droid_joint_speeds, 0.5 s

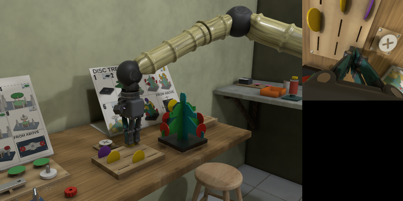R joints 113 -5 61 78 -59 -68 -14, 731 267 47, -1 0 -100, 99 -10 -1, 2. Torso joints 510. Camera 102 863 411, 65 -72 -25, -75 -67 -2

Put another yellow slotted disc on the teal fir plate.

[0.21, 0.08, 0.14, 0.02, 0.13, -0.21, -0.03, 1.00, -0.002]
